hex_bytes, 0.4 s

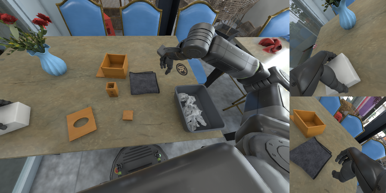R 119 351 376, 0 100 -1, -28 1 96, 30, tips 15 24 124, 21 69 125, 4 69 125, -13 69 122, -28 71 109. L -589 430 147, 0 100 -1, 44 -1 -90, 96, tips 15 11 123, 21 -107 123, 4 -106 124, -12 -105 121, -28 -101 104. Base. Camera 498, 4 86 51, 100 -4 0

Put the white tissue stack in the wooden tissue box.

800800800800800800B03800800800800800800800800800800800800800800800A5F76F5D37FF808893148800800800800800800800800800800800800800800800800800800
